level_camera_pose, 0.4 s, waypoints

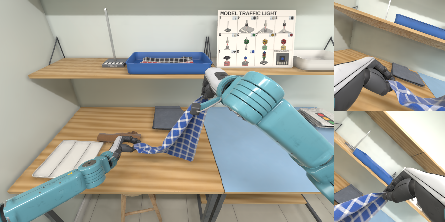R 121 221 418, -3 81 59, 0 -59 81, 0, tips 13 41 125, 20 50 125, 4 48 125. L -126 490 459, 76 46 46, 47 10 -88, 0, tips 16 -38 124, 21 -53 125, 4 -53 124. Base. Head 0 34. Camera 1433, 0 56 83, 100 0 0
R530555354497581559500441581000t500500500i500500500m500500500 L469622365576546546547510412000t500500500i500500500m500500500 B500500500 E500500

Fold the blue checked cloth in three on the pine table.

R534565352499583556499444583000t503518494i500490496m500496498 L459617366574555539536516408000t501491497i499508497m500502499 E501500
